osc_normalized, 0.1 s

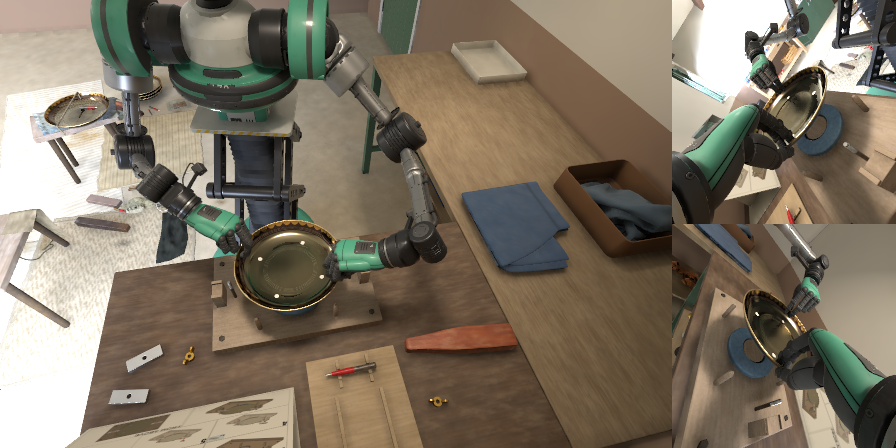R 427 67 130, 26 25 -93, 19 93 31, 0, tips 16 43 124, 23 55 125, 7 56 124, -10 43 56, -22 42 51. L 477 289 133, 14 -34 -93, 22 93 -31, 0, tips 16 -38 124, 26 -50 125, 6 -51 126, -10 -43 56, -22 -42 51. Base. Camera 841 286 796, -60 -1 -80, -4 100 2

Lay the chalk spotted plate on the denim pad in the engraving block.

[-0.002, 0.010, -0.069, 0.000, 0.000, 0.000, 1.00, 0.000, 0.000, 0.000, 0.004, 0.007, 0.003, 0.000, 0.000, 0.000, 0.000, 0.000, 0.000, 0.000, 0.000, 0.000, -0.003, 0.012, -0.068, 0.000, 0.000, 0.000, 1.00, 0.000, 0.000, 0.000, 0.000, 0.000, 0.000, 0.000, 0.000, 0.000, 0.000, 0.000, 0.000, 0.000, 0.000, 0.000, 0.000, 0.000, 0.000]
